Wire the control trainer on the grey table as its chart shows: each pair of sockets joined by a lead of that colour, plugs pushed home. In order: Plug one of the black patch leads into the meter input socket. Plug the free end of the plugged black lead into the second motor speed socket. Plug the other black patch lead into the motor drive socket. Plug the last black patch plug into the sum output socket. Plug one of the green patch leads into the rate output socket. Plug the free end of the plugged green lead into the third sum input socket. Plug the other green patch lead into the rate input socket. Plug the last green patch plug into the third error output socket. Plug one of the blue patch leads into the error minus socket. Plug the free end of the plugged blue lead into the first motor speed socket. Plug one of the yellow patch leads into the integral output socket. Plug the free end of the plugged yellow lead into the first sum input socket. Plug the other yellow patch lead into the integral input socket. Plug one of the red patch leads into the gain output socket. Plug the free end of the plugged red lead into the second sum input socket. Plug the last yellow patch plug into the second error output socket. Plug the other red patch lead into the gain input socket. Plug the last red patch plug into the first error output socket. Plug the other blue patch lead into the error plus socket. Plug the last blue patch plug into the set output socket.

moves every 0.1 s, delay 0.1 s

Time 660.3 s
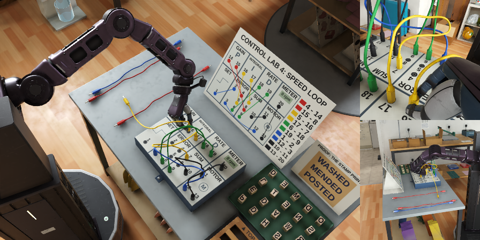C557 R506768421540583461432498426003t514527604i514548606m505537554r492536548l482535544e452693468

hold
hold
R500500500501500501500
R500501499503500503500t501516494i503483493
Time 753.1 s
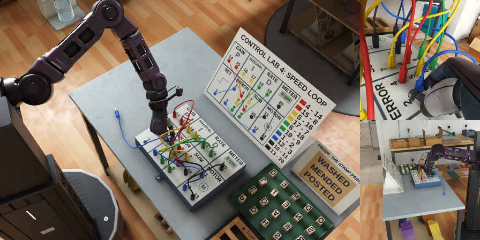C557 R493773413545587480468495405000t522544599i512560607m505538553r492536547l482535543e444690474

R500510502503486500500
R500510503503487500500
R501511503503492501500
hold
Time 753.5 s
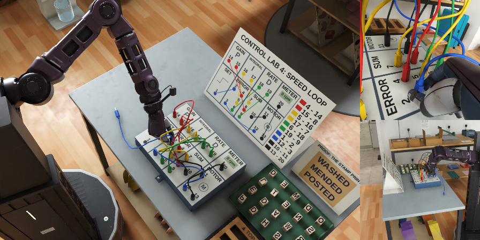C557 R492773413548587488485494401000t523544600i512559607m505538553r492536547l482535543e442692478

hold
R501507500503499500500t498518488i508460482
R500504497t498507497i502485497
R499501494t500499500i500502500
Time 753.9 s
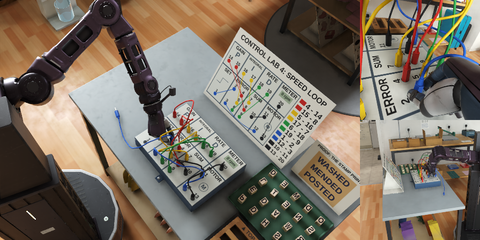C557 R492773412547587489486495401000t524542600i512558606m505538553r492536547l482535543e442692478

R498499494t499499499i500506500
R498499494t499498499i500507500
Rt493488502i500504499m500499504r500500501l500500501
Rt490484503i500497499m500500505r500498505l501499504
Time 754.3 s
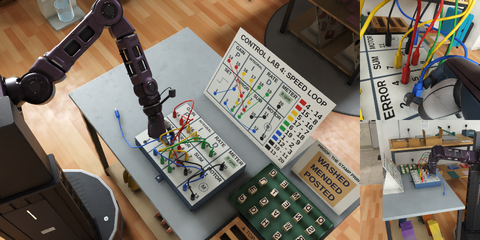C557 R492773411547588491487496401002t524536601i512563606m505538553r492536547l482535543e442691477

R498499498t488483502i500495499m500500505r500499504l500499504
Rt492490502i500495500m500500505l500499502
Rt497498501m500500502r500500502l500500501
Rt500502500m500500502l500500501
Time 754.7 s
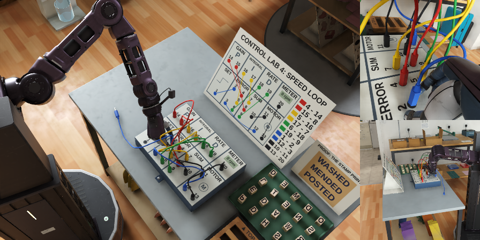C557 R491772410547588491487497401017t512519604i512559606m506537560r492535552l481533547e443690476

Rt501503500
R499499500r500500502l500500501
R500495500501500499500m500500501l501500501
R501492500502500499500l501500501
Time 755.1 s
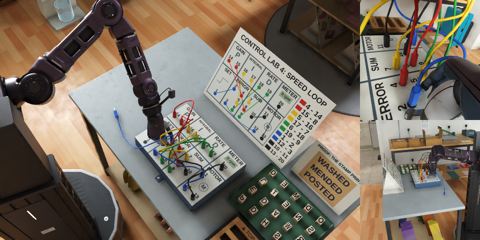C557 R491772410547588491487497401013t512522605i512558606m506537561r492534554l481533548e443690476

R501491499502500500500m500500501l500500501
R501492499502500500500r500499501l500500501
R500495499
Ri501499499
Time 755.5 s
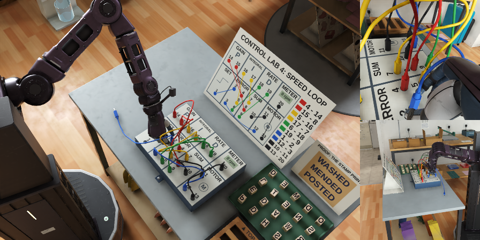C557 R492769410548588494487500401013t513522605i512558606m506537562r492534555l482533549e443686474

hold
hold
hold
hold
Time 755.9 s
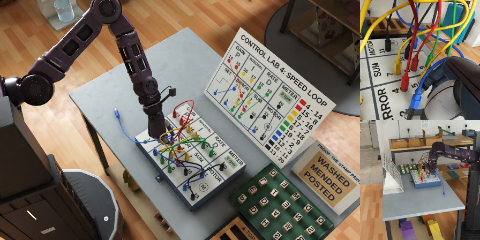C557 R492769410548588493487500401012t513522605i513556605m506537562r492534556l482533549e443685474

hold
Rt500505500i499497501
hold
Rt500505500i500496500
Rt500505500i501493500
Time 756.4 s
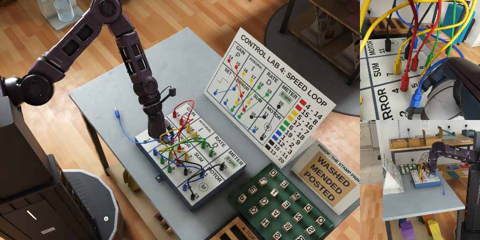C557 R492769410548588493487500401008t513525605i512555606m506537562r492534556l482533549e443686474

Rt500505500
R499499500t500505500i500499500
Rt500507498i501492498
Rt501512496i502486496m500500498r500500498l501500499
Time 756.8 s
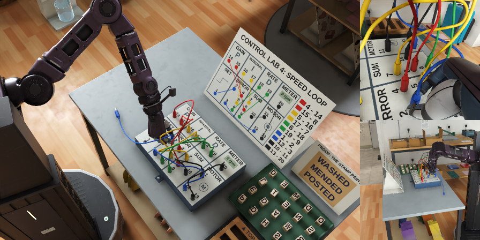C557 R492769410548588493486500401004t513528605i513552606m506537562r492534556l482533549e443685474

Rt501516494i503481493m500500497l501500498
Rr500500497
Rt501513496i502485495m500500497l500500498
Rt501509497i502490497r500500498l500500498
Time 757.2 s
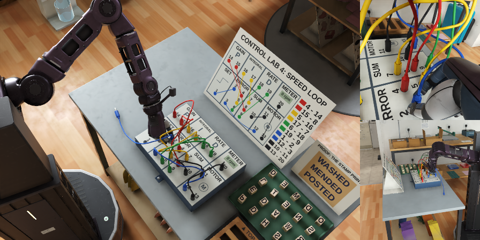C557 R492769410548588493487500401001t512530605i513550606m506537559r492534553l482533548e443685474

Rt501508498i501491498m500500497r500500498
Rr500500498l500500498
Rt501513496i502486495m500500498r500501498l500501499
Rt502520492i504479491l500501499
R499500501t502523491i504477490m500500498r500501498l500501499
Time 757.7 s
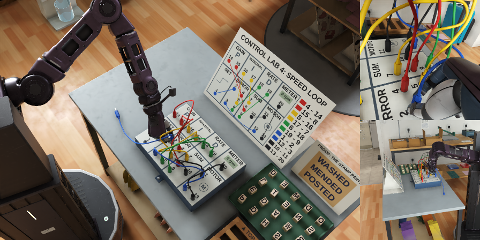C557 R492769410548587493487500401001t512529605i513549606m506537556r492534550l482534545e443685474

R499501502t503526488i505474487l500501498
R499504503t504530486i506471484m500500498r500501498
R499508504t505532483i506467481
R498511505t505534480i507465477
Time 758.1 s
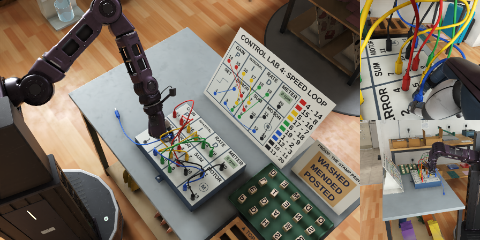C557 R493769410548587493486500401000t513533604i514548606m506537553r492535548l482535543e443686474

R497512505t505535477i508462474r499501499
R495510505t504533477i508462472
R493505504t501527480i508464473
Rt500526481
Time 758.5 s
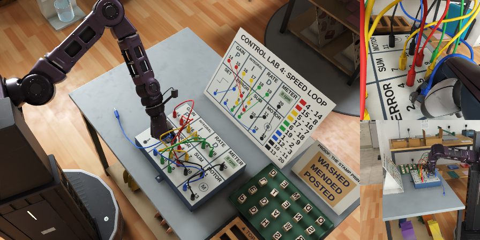C557 R494772411549587493487500401000t519543600i515546605m506537553r491536547l482535543e443689475

hold
hold
hold
R493503503i507464474
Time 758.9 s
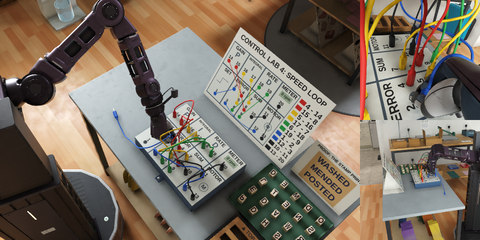C557 R494772411548587493487500401000t519543600i515546605m506537553r491536547l482535543e443689475

R494502502t498518489i505472482m500500501r500500501l500500501
R494501501t495498499i501491495m500500505r501497503l501498504
R495501500t494482504i498509500m499499508r501498507l500499504
R496500499t494480504i498512501m499499507r500499504l501498505
R496499498i497513501m500500505r500500503
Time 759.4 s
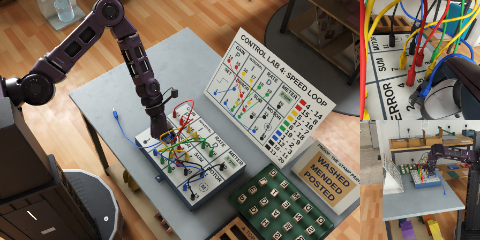C557 R494772411548587494487500401000t516537602i515547604m506537558r492534551l482534546e444689475

R499497497i498508500r500500502
R501498497i499502500l500500501
Ri500499500r500500502l500500501
Ri500497500
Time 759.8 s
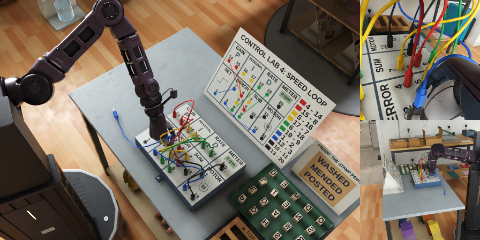C557 R494772410548588494487500401014t513521605i512560605m506537562r492534554l482533549e444688474

R497497500
R496495500i500498500
R495495500
R495496500
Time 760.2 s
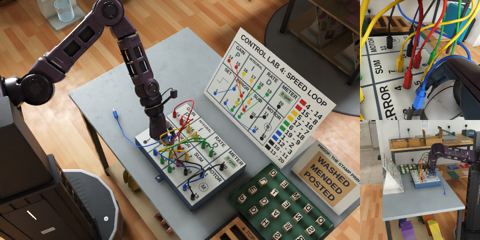C557 R493771410548588493487500401014t513521605i512557605m506537562r492533556l482533550e444688474

R497497500i501499500
hold
hold
hold
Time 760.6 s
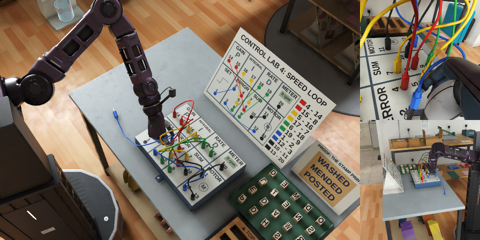C557 R492770410548588493487500401013t513521605i513557606m506537562r492533556l482533550e443687474

hold
R499499501500505500500
R499498501500510500500i499500500
R499497501500514500500
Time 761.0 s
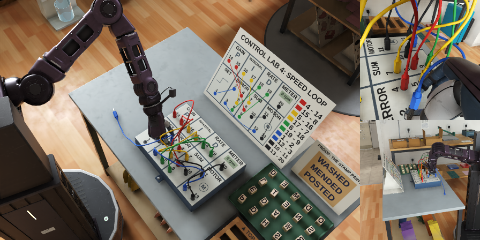C557 R492770410548588492484500401013t513521605i513556606m506537562r492533556l482533550e443686474

R499497501500516500500i499501500
R499498501500516500500
R500498501500514500500
R499499501500508500500
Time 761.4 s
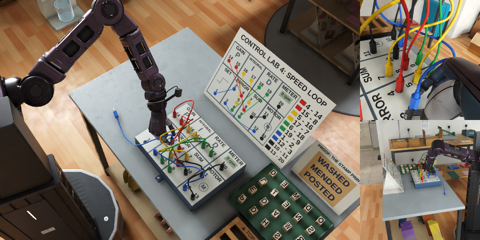C557 R492769410544588481461500408014t513521605i512557606m506537563r492533556l482533550e446683470

hold
hold
hold
hold
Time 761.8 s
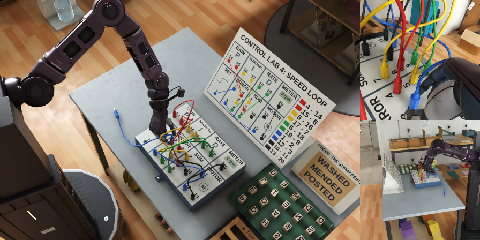C557 R492769410543588479457500410014t513521605i512557606m506537563r492533556l482533550e446683469

hold
hold
hold
R500499499
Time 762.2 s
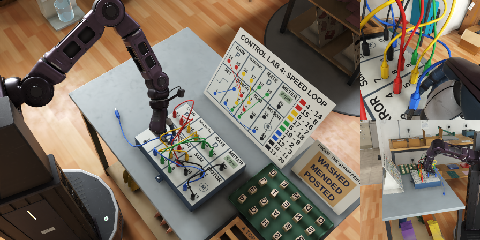C557 R492769410543588479457500410014t513521605i512557606m506537563r492533556l482533550e446683469

Rt500506500i501494500
R499499499
Rt500506500i501494500
Rt500506500i500494500
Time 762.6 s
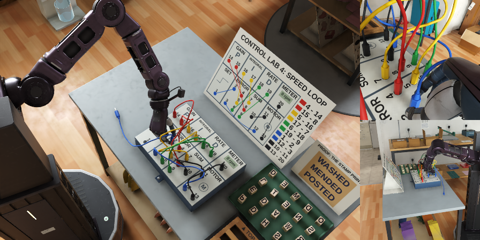C557 R492769410543588479457500410007t513525605i513553606m506537563r492533556l482533550e446683469

Rt500505500i500494500
Rt500502499i500497499
Rt501508497i502491497m500500499r500500499
Rt501514496i502486495m500500497r500500498l500500498
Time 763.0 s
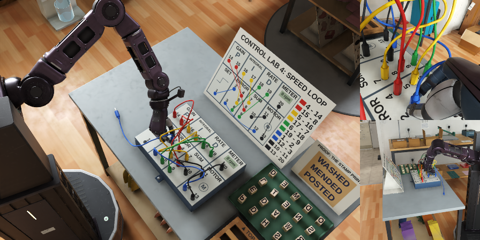C557 R492768410543588479457500410003t513528605i513550606m506537563r492533556l482533550e446683469

Rt501517495i503483494r500500497
Rm500500497l501500498
Rm500500497r500500498l501501498
Rr500500498
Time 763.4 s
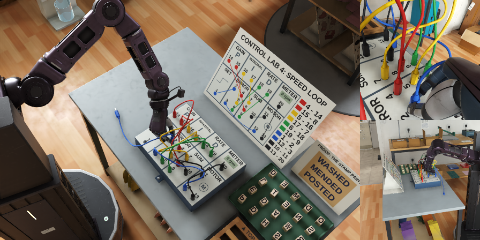C557 R492769410543588479457500410001t512530605i514549606m506537559r492533553l483533548e446683469

Rm500500497r500500498l500500498
hold
Rt503525489i504474487m500500498r500500498l500500498
Rt506537479i507463476m500501498
R500500500t506540475i508461472r500501498
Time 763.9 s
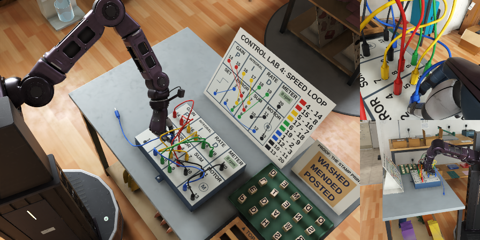C557 R492769410543588479457500410000t512530605i514549606m506537555r492533550l482533545e446683469

R500502501i509461472m500501498l500501499
R500505502t507539475
R500509503t507539475r499501499l500501499
R500512504
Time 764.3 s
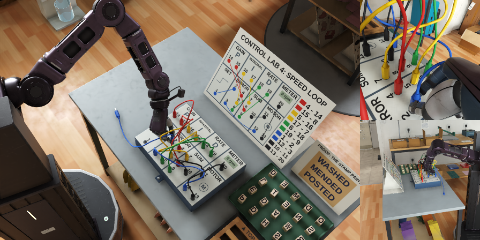C557 R492769410544587479457500410000t512532604i513549606m506538553r492534548l482534544e446683469

R501514504
R501512503
hold
R500509501t505533478i509455470r500501499
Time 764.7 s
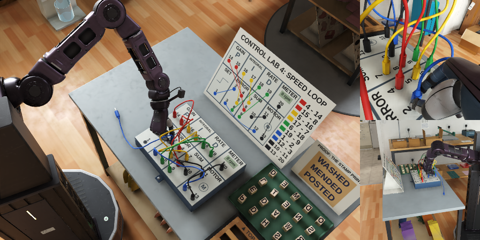C557 R493771411544587478457499410000t514536603i513554607m506538553r491535548l482535543e447686470

hold
hold
R499505499t503526485i506462481
R498503497t501509496i502486496
R498501496t500499500i500501500
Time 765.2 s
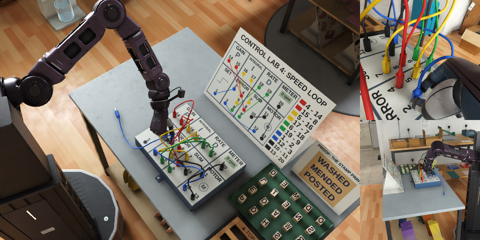C557 R493771411544587479457499410000t514536603i514554607m506538553r491536547l482535543e447685470

R497499496t500498500i499504500
Rt500497500i499506500
Rt499490500i499506499m500499504r500499504l500500501
Rt499489501i499502499m500498506r500499503l500499504
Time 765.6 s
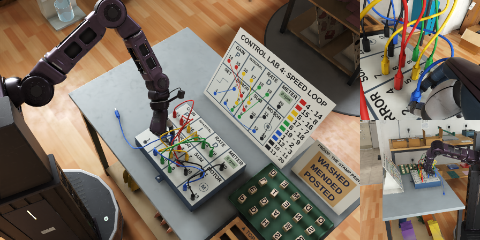C557 R492771410544588479457500410006t514530604i513558607m506538553r491536547l482535543e447685470

Rt499490501i499499499m500499506r500500504
Rt500496500i500498499m500500505r500499504l500499502
R498495500501501501500t500501500m500500502r500499504l500500501
R495488501502501503500t500501500i500499500m500500502r500499503l500500501
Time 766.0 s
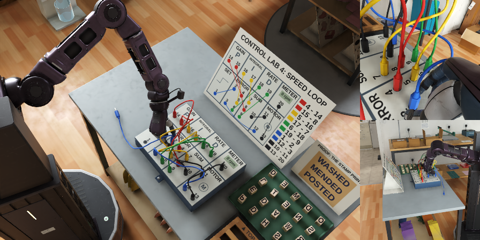C557 R492771410543588479457500410015t513520604i513559606m506536560r492535552l482534547e447685470

R490477505505501508500i500499500e494473489
R484468510509502514500m500500502r500500501l500500501e491458478
R476466515515503520500l500500501
R468472519519503525500
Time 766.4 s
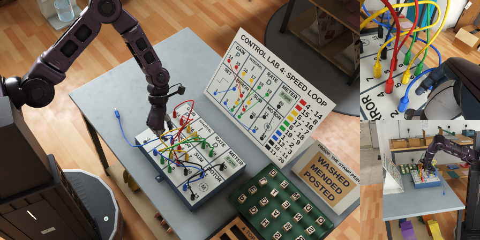C557 R488763413533593485455502411013t513521604i513558605m506536562r492534555l481533548e444673465

R462481525523502526500l501500501
R457490531525502525500
R453499534525502524500
R451506536524502524500
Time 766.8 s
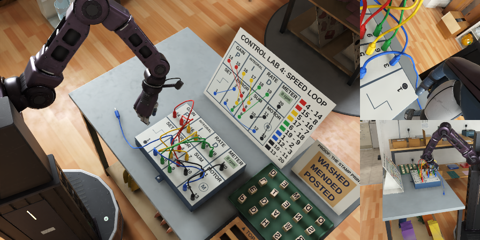C557 R473755424500599515450514415013t513521604i513557605m506536563r492534555l482533549e441656446

R453514535521502525500l500499501
R457522533517502527500
R464529527512501528500
R473533521507500527500
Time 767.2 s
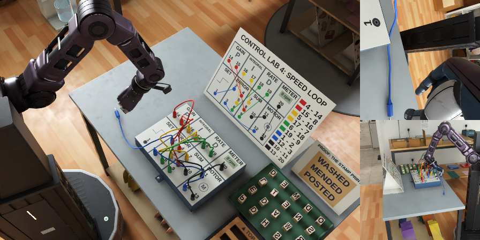C557 R453759439469584544441520422013t513521604i513557605m506536563r492534555l482533550e448658433

R483531514503499522500
R490523508501499515500
R494514503500499508500
R497506501
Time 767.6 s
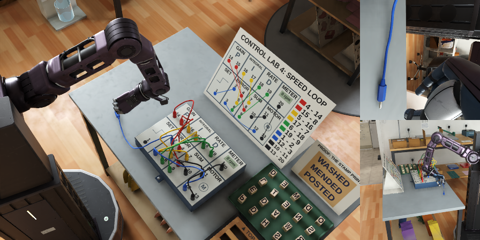C557 R445771446445567549437506422013t513521604i513557605m506536563r492534555l482533550e461676434

R498501500500500501500
R499500500
hold
R499500501500500499500t500497500i500503500
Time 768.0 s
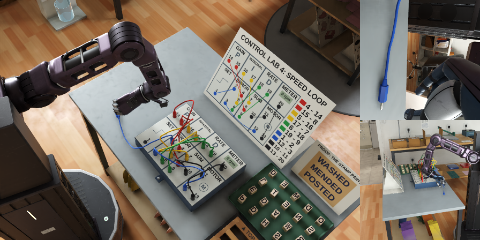C557 R444772446442565549438504422013t513521604i513557605m506536563r492534555l482533550e462679434

R498502501500500497500
R496506501502501495500
R494514501504500496500
R492520501505499499500
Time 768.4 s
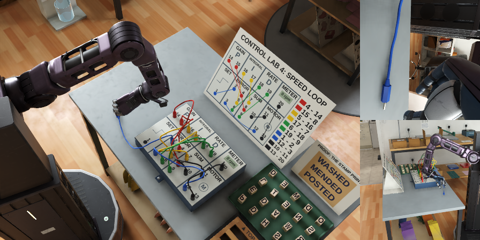C557 R444774446445567550437507422017t513519604i513560605m506536563r492534555l482533550e462678434

R494524502503498505500
R496524502502497509500
R497520501500497509500
R498514501500498506500
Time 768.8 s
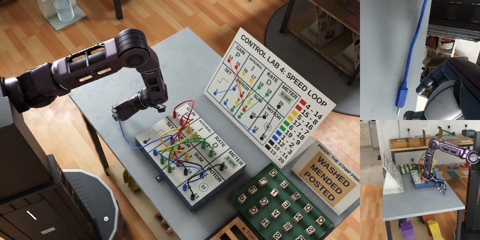C557 R442784447439559552439506421018t512518604i513560605m506536563r492534555l482533550e466691437

R499509500
R499506500
hold
hold
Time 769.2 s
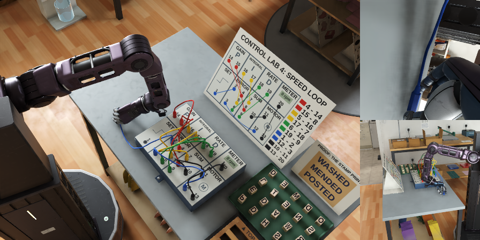C557 R442787447436557551440504420018t512518604i513560605m506536563r492534555l482533550e467695439

R499501501499500500500
hold
hold
Rt500505500i500495500
